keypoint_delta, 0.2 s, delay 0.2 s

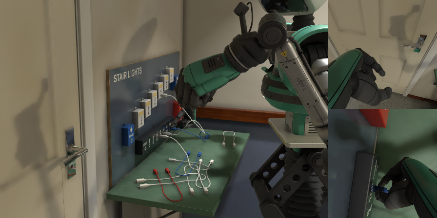R 50 506 1784, -73 60 -32, 30 70 64, 0, tips 15 38 124, 16 59 125, 7 45 63, -10 43 56, -22 42 51. L 62 170 791, -11 81 57, 98 -1 20, 14, tips 15 -26 124, 15 -67 125, 6 -43 74, -10 -41 66, -21 -39 60. Base. Camera 1389, 0 23 97, 100 -1 0

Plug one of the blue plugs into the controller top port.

R494501499498495496500502502t506527488i506471486m500500500r500500500l501500500 L498501500505499501496499499t500499500i500500500m500500500r500500500l500500499 B500500500
